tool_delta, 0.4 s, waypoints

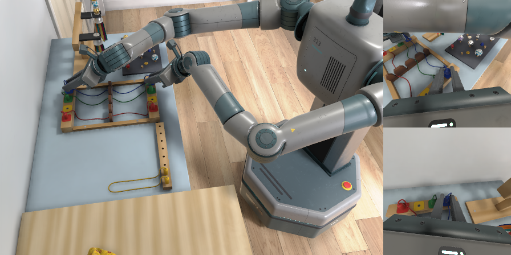R -441 904 937, -79 61 12, 15 0 99, 21. L -148 915 983, -65 65 40, 52 0 85, 21. Base. Camera 1723, 0 77 63, 100 -1 0

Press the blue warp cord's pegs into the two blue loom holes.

R502500499500500500479 L500500500500499500500 B500500500
